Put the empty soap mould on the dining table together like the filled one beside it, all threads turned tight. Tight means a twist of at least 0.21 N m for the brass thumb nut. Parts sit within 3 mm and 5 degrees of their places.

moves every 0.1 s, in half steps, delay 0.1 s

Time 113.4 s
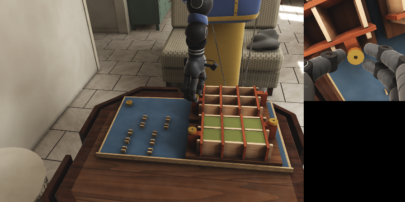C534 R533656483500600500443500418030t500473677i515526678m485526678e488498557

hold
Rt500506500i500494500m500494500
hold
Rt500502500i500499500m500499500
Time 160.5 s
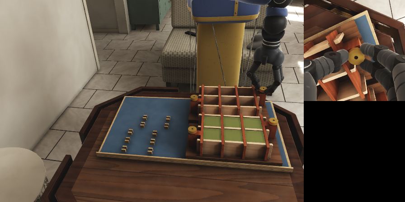C534 R601655488499600500574501433018t500480676i515519678m485520678e509548536

R505500503499590498500e508488500
R505498503500594500500i500495498
R505498503500578500500t500503499i500497499m500497499
R503500503500542500500t500501500i500499500m500499500
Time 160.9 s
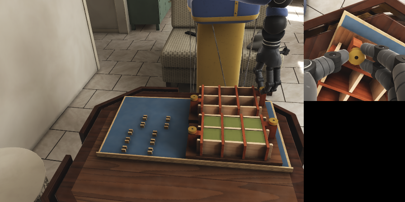C534 R602655488499600500517500401018t500480676i515519678m485521677e509548536

Rt500499500i500501500m500501500
Rt500497500i500503500m500503500
Rt500496500i500504500m500504500
hold
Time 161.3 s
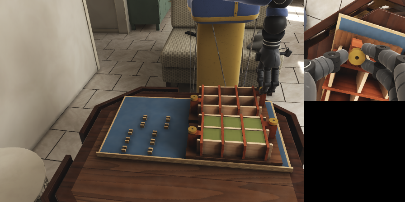C534 R602655488499600500506500400022t500478676i515522678m485523677e508550536

Rt500498500
Rt500498500i500502500m500499500
R503496501500482500500m500499500e508478500
R500496500500444500500t500498500m500500501
R500492500500414500500e509464501
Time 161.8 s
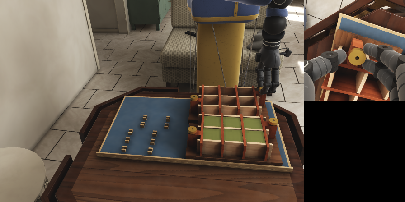C534 R602655488499600500511500401028t500474676i515525678m485525677e509548536

R501496502500404500500
R500494500500402500500
R500496500501402502500e509474501
R499496498501402502500
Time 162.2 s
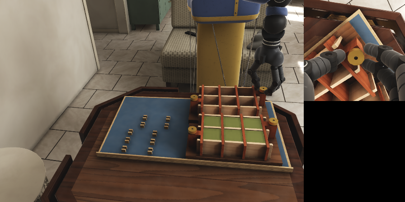C534 R602655488499600500571500429030t500473676i515525678m485525678e510541536

R502496499500402500500e513468502
R502498499500402500500
R502496499501402502500
R502498499501402502500e518468503
